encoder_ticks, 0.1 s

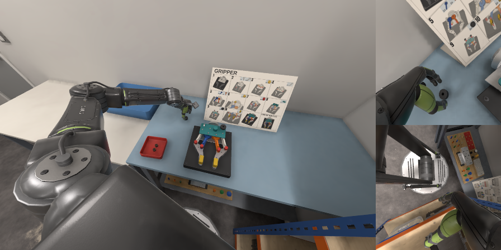R joints -63 8 -1 140 0 -80 -43, 1 -251 756, -43 -49 -76, 48 59 -65, 96, tips 15 -12 123, 21 106 124, 4 106 125, -13 107 122, -28 104 102. L joints 72 64 -90 98 47 -52 61, 536 349 892, 0 0 -100, -99 -16 0, 45, tips 15 -17 124, 24 -77 126, 7 -77 125, -10 -40 66, -21 -39 60. Torso joints 458. Base. Head 33 49. Camera 85 44 1424, 55 36 -76, 55 -84 0
1327,2135,2032,3645,2054,1135,1561,96,15,-12,123,21,106,124,4,106,125,-13,107,122,-28,104,102,2862,2773,1025,3164,2577,1460,2737,45,15,-17,124,24,-77,126,7,-77,125,-10,-40,66,-21,-39,60,458,0,0,2048,2425,2607

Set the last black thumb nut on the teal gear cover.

1327,2135,2032,3645,2053,1135,1561,96,15,-12,123,21,106,124,4,106,125,-13,107,122,-28,104,102,2859,2773,1024,3161,2575,1464,2738,45,15,-17,124,24,-77,126,6,-77,125,-10,-40,66,-21,-40,59,458,0,0,2048,2424,2606
